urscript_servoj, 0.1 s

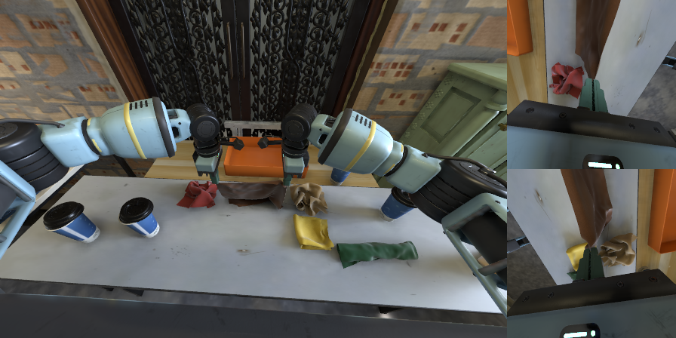R joints 98 21 -77 86 78 -98 -27, 525 -84 216, -1 0 -100, 100 -1 -1, 1. L joints 111 31 -96 92 90 -85 -30, 523 149 212, 1 1 -100, -100 1 -1, 1. Torso joints 460. Base. Head 3 45. Camera 161 4 629, 71 4 -71, 5 -100 0
servoj([1.7065, 0.3617, -1.3367, 1.4969, 1.3676, -1.7114, -0.4669]) # right
rq_move(253) # right
servoj([1.9320, 0.5444, -1.6751, 1.6017, 1.5709, -1.4785, -0.5212]) # left
rq_move(252) # left
set_torso([0.460])
set_base([0.000, 0.000, 0.0000])
set_head([0.0536, 0.7863])

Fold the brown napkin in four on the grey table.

servoj([1.6634, 0.3959, -1.3471, 1.5924, 1.3470, -1.6970, -0.4087]) # right
rq_move(255) # right
servoj([1.8994, 0.5785, -1.6839, 1.6913, 1.5435, -1.4513, -0.4631]) # left
rq_move(247) # left
